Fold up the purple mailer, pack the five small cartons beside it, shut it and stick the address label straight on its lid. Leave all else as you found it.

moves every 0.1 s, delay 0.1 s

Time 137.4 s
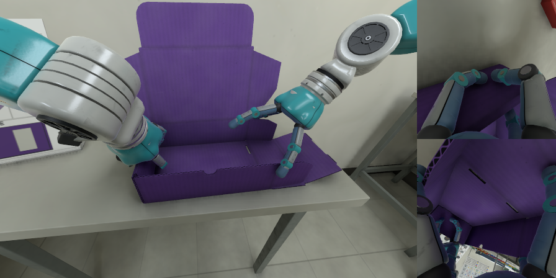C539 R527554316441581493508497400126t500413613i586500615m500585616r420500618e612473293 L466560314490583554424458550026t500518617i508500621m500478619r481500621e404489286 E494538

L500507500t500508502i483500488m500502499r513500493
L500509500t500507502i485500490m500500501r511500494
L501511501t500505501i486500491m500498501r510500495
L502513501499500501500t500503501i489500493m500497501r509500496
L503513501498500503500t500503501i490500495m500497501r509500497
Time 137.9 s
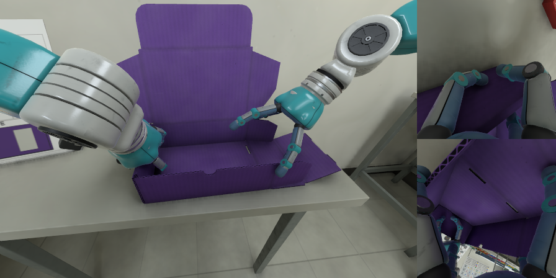C538 R527554317441581493508497400126t500414615i586500615m500583616r423500620e612474293 L466562314490582556424457549036t500527620i506500619m500477619r480500620e404491285 E494538

L503511500498499504500i491500495r509500497
L503511500499499504500i492500496r509500497e513504503
L504511500499499505500m500499500r508500497
L504511501499498506500t500501500i493500497
L504511501500498506500i494500497
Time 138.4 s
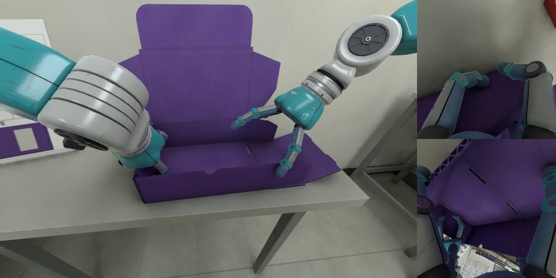C538 R527554317441581493508497400126t500414615i586500615m500583616r424500620e613474293 L466563314486583554428454551042t500530621i504500618m500474620r479500620e407490286 E494538

L505511501501498506500
L505511501501497507500m500499501
L506511501501496507500i495500498
hold
L505511501502495505500
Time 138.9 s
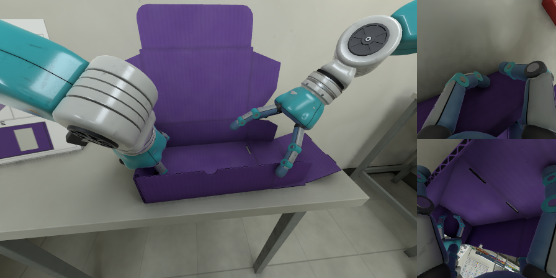C538 R527554317441581493508497400126t500414615i586500615m500583616r424500620e613474293 L465564314482583553432451554044t500531621i503500618m500473620r479500620e409490287 E494538

L505511501502495505500
hold
hold
hold
hold
hold
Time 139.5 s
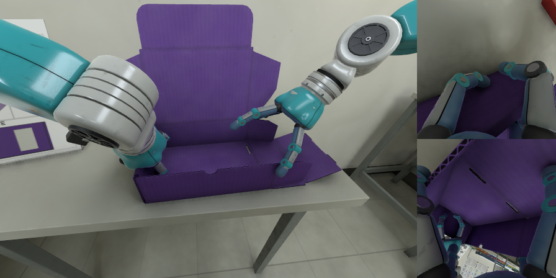C538 R527554317441581493508497400126t500414615i586500615m500583616r424500620e613474293 L465564314482583552432451554044t500531621i503500618m500474620r479500620e409490287 E494538

hold
hold
hold
hold
hold
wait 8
